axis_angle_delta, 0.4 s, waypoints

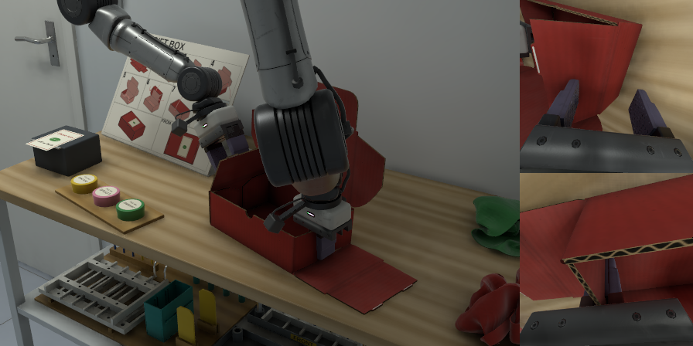R 232 -129 873, 9 4 -100, -40 92 0, 3. L 127 112 961, 23 -53 -82, -33 75 -58, 68. Base. Camera -171 -1025 1472, 27 87 -42, 95 -30 0

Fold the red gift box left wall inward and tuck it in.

right position: -0.1 -0.1 -0.3; rotation: 0.24 -0.94 -0.24 0.2; gripper: 0.0
left position: 1.3 -2.9 -3.2; rotation: 0.85 0.52 0.01 0.5; gripper: 5.6
